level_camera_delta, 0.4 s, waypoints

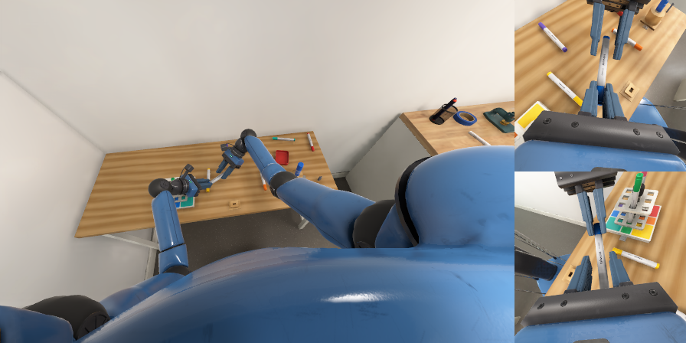R -174 728 424, -60 61 -52, -65 0 76, 34. L -236 731 373, 54 71 45, 64 0 -77, 15. Base. Camera 872, 0 86 52, 100 0 0

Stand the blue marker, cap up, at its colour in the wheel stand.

R544466526500506500500 L484486496506504506485
